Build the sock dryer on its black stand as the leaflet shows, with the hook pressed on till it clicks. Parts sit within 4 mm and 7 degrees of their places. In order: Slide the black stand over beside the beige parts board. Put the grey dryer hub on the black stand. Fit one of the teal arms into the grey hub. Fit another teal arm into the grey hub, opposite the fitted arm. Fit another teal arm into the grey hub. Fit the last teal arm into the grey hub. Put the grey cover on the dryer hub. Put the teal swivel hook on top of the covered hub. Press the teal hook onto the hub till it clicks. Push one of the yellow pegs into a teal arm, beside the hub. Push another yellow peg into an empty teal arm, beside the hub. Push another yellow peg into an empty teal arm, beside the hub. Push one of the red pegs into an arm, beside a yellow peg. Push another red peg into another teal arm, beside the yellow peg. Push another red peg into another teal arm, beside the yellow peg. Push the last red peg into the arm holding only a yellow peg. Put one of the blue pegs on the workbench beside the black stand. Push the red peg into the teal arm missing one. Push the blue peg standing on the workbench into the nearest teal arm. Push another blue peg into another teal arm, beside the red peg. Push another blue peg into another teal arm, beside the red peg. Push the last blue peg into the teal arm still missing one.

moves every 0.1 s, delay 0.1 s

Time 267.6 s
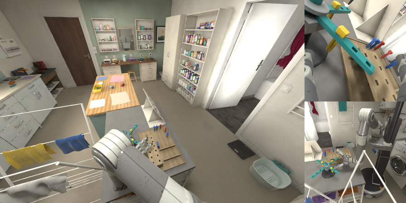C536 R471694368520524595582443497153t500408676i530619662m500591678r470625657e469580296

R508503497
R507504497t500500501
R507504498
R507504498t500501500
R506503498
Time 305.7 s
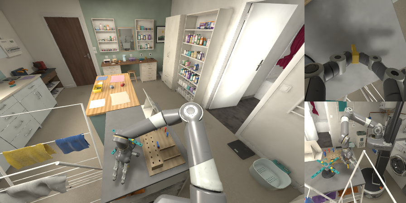C536 R455689337498600493471493405007t500484674i530600675m500514678r470605672e548585342

R480471544499503499500e484496498
R479470546500504499500e481496498
R479471545501504500500e478497498
R479471545501504500500e475498498
R479470546501504500500e471499497
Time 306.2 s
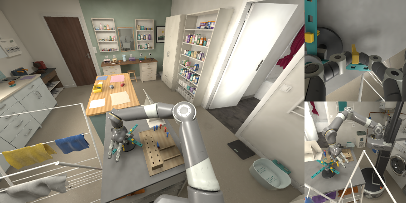C536 R443673362499600492464492407007t500484674i530603674m500514678r470602674e537583341

R479470545500504500500e467501496
R480471545500504499500e463504495
R481476541501504499500e462508495
R483482536
R486493531501502500500
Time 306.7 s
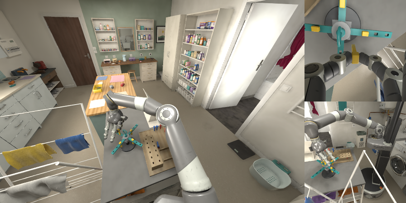C536 R432658385499600491458491410007t500484674i530603674m500514678r470602674e516587338

R488506527
R491520519
R495530511502501500500
R499529505
R501520502
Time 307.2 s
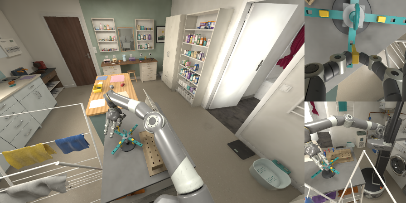C536 R428669394499600492456492410007t500484674i530603674m500514678r470602674e506597338

R500510500
hold
hold
hold
R500501500
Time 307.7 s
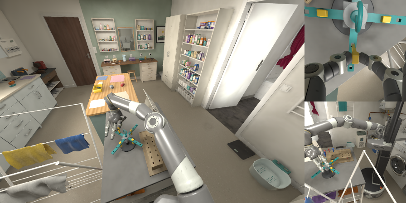C536 R428671394499600492456493410007t500484674i530603674m500514678r470602674e506598338

R500502500
R499504501
R500504501
R500504500
R500505500
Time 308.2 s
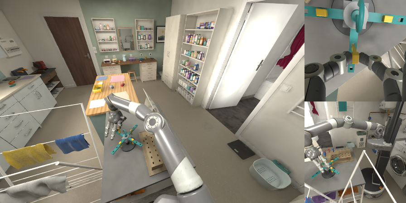C536 R428673394499600492456493410007t500484674i530603674m500514678r470602674e506599339

R500507500
R500505500
hold
hold
hold
hold
